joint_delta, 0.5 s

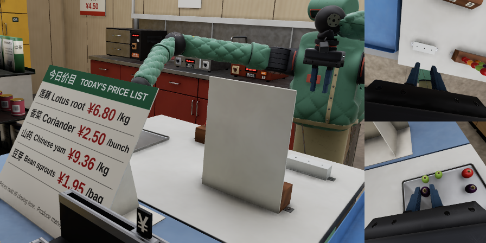R joints 106 60 -122 83 65 -36 -129, 986 -600 67, 70 -12 -70, -17 -99 0, 23. L joints 107 34 -90 102 -74 96 -121, 745 58 289, 0 0 -100, -16 -99 0, 28. Torso joints 611. Base. Camera 1923 208 476, -84 -46 -28, -49 87 5

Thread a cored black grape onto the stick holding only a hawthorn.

R576569507665451395557497 L500499500498500500499500 B500500500
